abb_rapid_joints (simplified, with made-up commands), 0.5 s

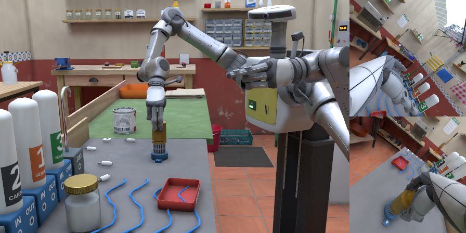R joints 124 50 -132 109 -25 13 141, 554 -10 129, 0 0 -100, 43 90 0, 51, tips 13 16 134, 26 83 136, 7 84 136, -11 44 71. L joints 9 57 52 134 -120 78 -76, 484 420 366, 83 -55 -11, -56 -83 0, 73, tips 9 10 133, 17 -112 134, 7 -47 81, -11 -44 72. Torso joints 666. Base. Camera 900 1162 457, -32 -92 -23, -94 33 -1
T_ROB_R: MoveAbsJ [123.5,49.9,-131.9,109.1,-25.5,12.7,140.7], v10, fine, tool0;
T_ROB_R: g_MoveTo 50.9;
T_ROB_R: Set_thumb [13.0,16.4,133.8];
T_ROB_R: Set_index [25.9,82.9,135.7];
T_ROB_R: Set_middle [7.1,84.2,136.0];
T_ROB_R: Set_ring [-11.1,43.6,70.9];
T_ROB_L: MoveAbsJ [8.9,56.8,52.1,134.1,-120.2,78.3,-75.9], v10, fine, tool0;
T_ROB_L: g_MoveTo 73.4;
T_ROB_L: Set_thumb [8.7,10.1,133.0];
T_ROB_L: Set_index [16.8,-112.1,134.2];
T_ROB_L: Set_middle [6.6,-46.9,80.6];
T_ROB_L: Set_ring [-11.0,-43.7,71.8];
Set_torso [666.1];
Set_base [0.0,0.0,0.0];

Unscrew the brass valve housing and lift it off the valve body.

T_ROB_R: MoveAbsJ [114.6,52.1,-121.1,103.1,-26.5,26.4,125.3], v100, fine, tool0;
T_ROB_R: g_MoveTo 31.8;
T_ROB_R: Set_thumb [17.3,60.4,119.8];
T_ROB_R: Set_index [23.9,60.0,130.5];
T_ROB_R: Set_middle [5.9,61.5,128.4];
T_ROB_R: Set_ring [-11.1,43.7,66.2];
T_ROB_L: g_MoveTo 73.6;
T_ROB_L: Set_thumb [8.8,9.9,133.1];
T_ROB_L: Set_index [17.0,-112.4,134.8];
T_ROB_L: Set_middle [6.8,-46.8,81.2];
T_ROB_L: Set_ring [-11.1,-43.7,71.7];
